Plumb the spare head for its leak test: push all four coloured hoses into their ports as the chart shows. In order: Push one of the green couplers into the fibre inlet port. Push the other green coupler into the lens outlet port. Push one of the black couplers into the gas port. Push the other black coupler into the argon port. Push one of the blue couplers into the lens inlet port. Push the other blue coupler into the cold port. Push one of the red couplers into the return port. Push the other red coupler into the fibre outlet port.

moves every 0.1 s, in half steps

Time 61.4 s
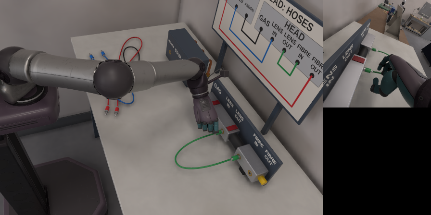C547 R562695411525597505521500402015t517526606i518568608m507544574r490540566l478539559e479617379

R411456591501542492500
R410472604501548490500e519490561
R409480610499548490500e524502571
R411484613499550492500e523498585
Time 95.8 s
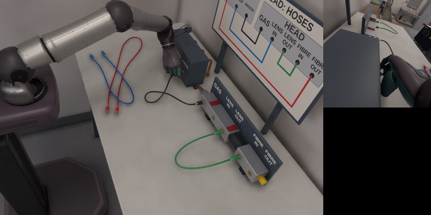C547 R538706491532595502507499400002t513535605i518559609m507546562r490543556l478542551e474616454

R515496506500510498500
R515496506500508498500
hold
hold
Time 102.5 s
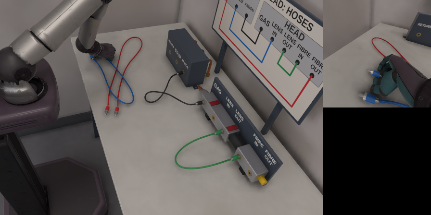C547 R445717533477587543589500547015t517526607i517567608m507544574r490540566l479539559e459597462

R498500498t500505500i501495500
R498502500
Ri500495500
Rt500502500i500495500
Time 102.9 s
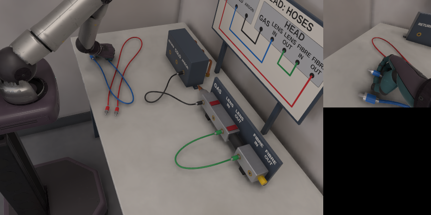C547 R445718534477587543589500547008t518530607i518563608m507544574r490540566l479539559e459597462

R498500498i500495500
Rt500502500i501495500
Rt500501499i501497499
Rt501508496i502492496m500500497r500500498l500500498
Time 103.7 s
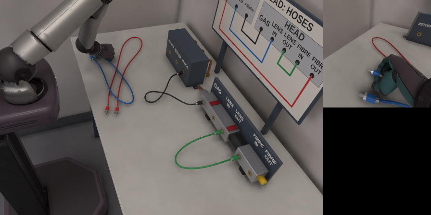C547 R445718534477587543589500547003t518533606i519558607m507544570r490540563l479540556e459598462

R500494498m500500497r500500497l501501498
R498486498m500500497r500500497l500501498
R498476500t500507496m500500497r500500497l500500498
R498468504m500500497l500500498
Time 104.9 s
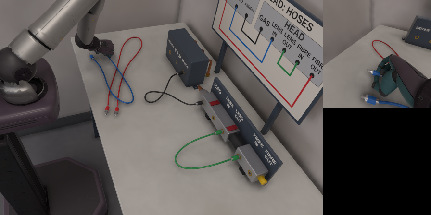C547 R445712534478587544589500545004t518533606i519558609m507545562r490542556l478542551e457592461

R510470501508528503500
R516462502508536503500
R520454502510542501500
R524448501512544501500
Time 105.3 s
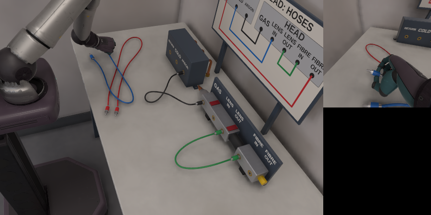C547 R448707535486584552596500526004t518533606i519558609m507545562r490543556l478542551e453589461

R537438496514542502500t501509495
R552428488514540502500t501508496
R569418480514534502500
R581412475514528500500
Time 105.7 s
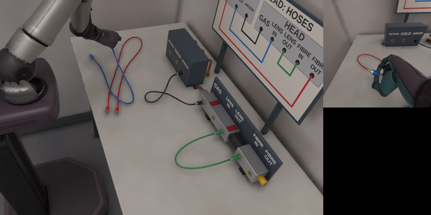C547 R457695535499580560600500502004t518533606i519558609m507545562r490543556l478542551e450582456

R588408472514524500500
R590408470514524498500
R591412464514526498500
R591418458512530497500
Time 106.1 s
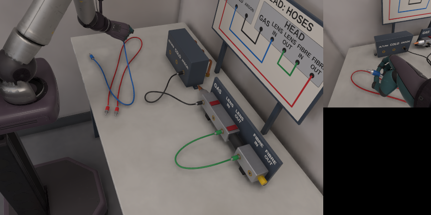C547 R473679530509574567599500487004t518533606i519558609m507545562r490543556l478542551e447572445

R590430448510536497500e483470452
R587442439508542497500
R580458435506546497500
R574468434502546496500
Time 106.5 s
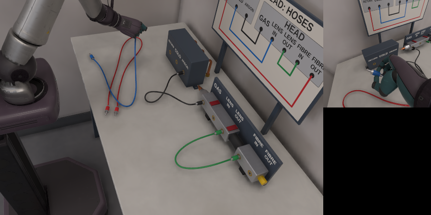C547 R490668521526570567593500464004t518533606i519558609m507545562r490543556l478542551e444567437

R566480433500546498500t501509496
R564486433500546500500t501508497
R562488431500546500500
R562490429500546500500
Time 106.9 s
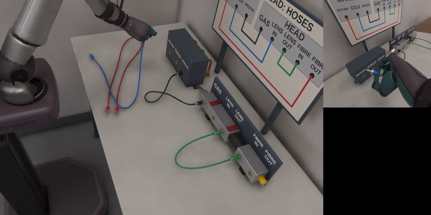C547 R503665509544570557579500439004t518533606i519558609m507545562r490543556l478542551e444567436

R561492424500546500500
R560494418500546500500
R561498406500546500500
R558504398500546500500
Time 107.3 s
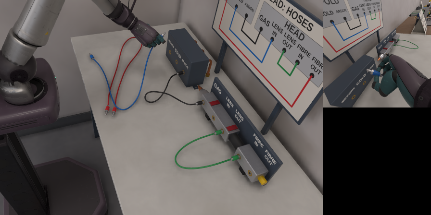C547 R514664495557570543560500420004t518533606i519558609m507545562r490543556l478542551e446568435

R557510388500544500500
R552514383500540500500
R550516379500538500500
R546516378500536500500
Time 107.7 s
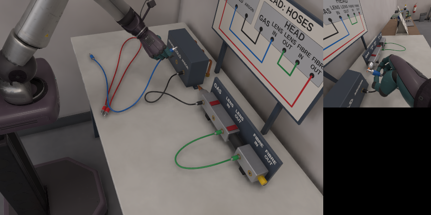C547 R525666474566570527538500407004t518533606i519558609m507545562r490543556l478542551e449569432

R546518378500536500500
R546520378498534500500
R548528381498530504500
R548538383499522508500
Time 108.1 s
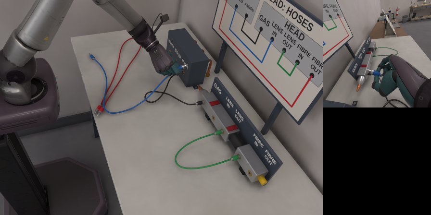C547 R534670453570570512518500402004t518533607i519558609m507545562r490543556l478542551e453571429

R545552386498512514500
R545562390498500520500
R542574398495490526500t501510495i502489494e542532446
R541580402495482528500t501512494i502487493e545536445
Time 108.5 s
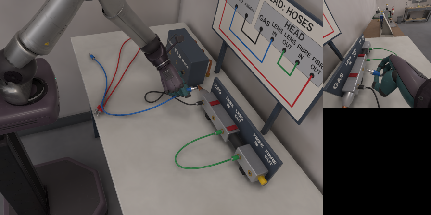C547 R542681434562578509515500401004t518533606i519558609m507545562r490543556l478542551e460575422

R542588412494476532500t501514493i502486491
R547588423492474531500t502515492i503484490
R556582450493474529500t502517491i503483489
R561572477493476527500t503517490i502482488
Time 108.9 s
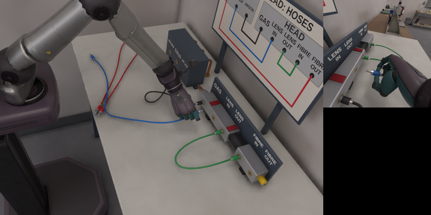C547 R550697420545588513529500404003t517534606i519558608m507545562r490543556l478542551e469584413

R556554500494482521500
R543538509494486515500i504483489
R525520509
Rt501515492i503484490
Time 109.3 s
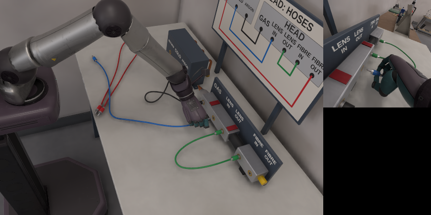C547 R559706421533593514538500408003t518534606i518558608m507545562r490543556l478542551e475593412

Rt501510495i503488493r500501499
Rt501507497i502491495
Rt501507497
Ri496490494
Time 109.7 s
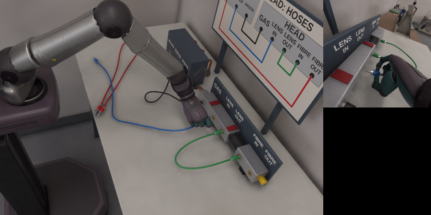C547 R559706421533593514538500408003t518534606i521558609m507545562r490544555l478542551e476594412

Ri499490495
hold
hold
hold
R502498502
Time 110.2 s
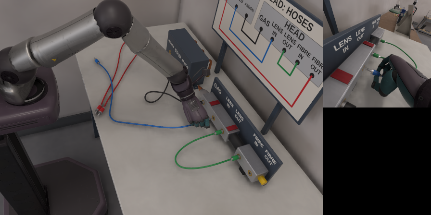C547 R559706421533593514538500408004t518533606i518558609m507545562r490544555l478542551e476594412

R506498505
R509498507
R509500505
R507498505
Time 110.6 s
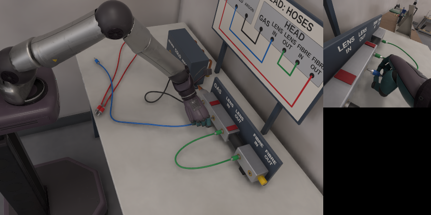C547 R561706422533593514538500408004t518533606i518558609m507545562r490544555l478542551e476595412

R508498503
R506498503500498500500
R506498501
R504498500500498502500
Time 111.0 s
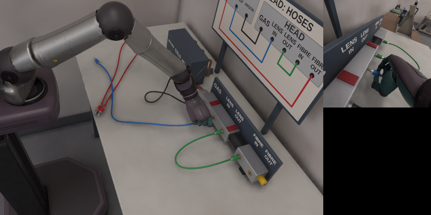C547 R562706423533593514539500408004t519533606i518558609m507545562r490544555l478542551e477595412

hold
hold
hold
R498498498500498500500
R500496498500494500500
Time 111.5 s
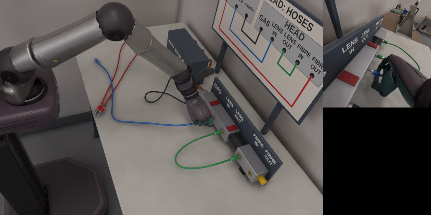C547 R562706423532594514540500408004t518533606i518558609m507545562r490544555l478542551e477596412

R502496500
R504496500
R506498503
R507498505500502500500t500510496i503488493
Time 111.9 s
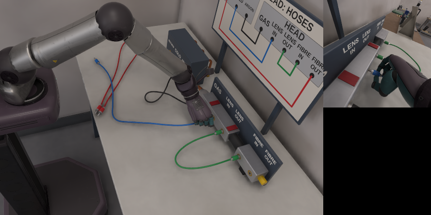C547 R563706423532594515542500409004t518533606i518558609m507545562r490544555l478542551e477596411

R509498507500504500500t500511495i503487492
R511498509500506500500t501513493i503485490
R511498513500506500500t501515492i499484489
R513496513500508500500t502517491i500483489
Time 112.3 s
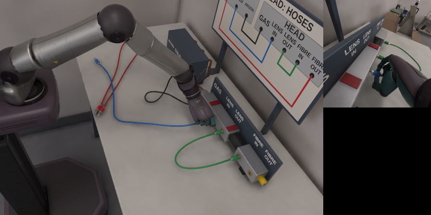C547 R564706424532594513538500408003t516534606i519558608m507545562r490544555l478542551e478597412

R513498512500510500500i503482489
R515496514500510500500t504517491
R513496513
hold
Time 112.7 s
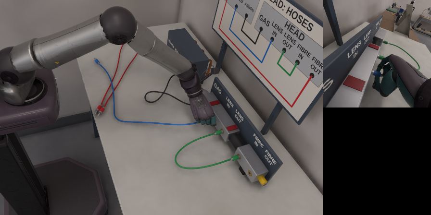C547 R566706424533594511533500405003t516534606i519558608m507545562r490544555l478542551e479600414

R507496509500500500500
hold
hold
R500496504500490500500
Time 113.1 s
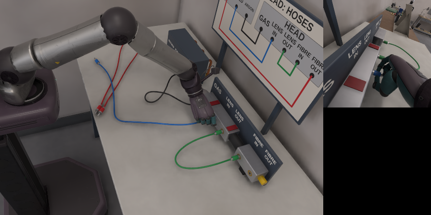C547 R566706424533594511532500405003t516534606i519558608m507545562r490544555l478542551e479600414

R494496497500480500500
R489496495500476500500
R487496492500478500500
R489496493500486500500
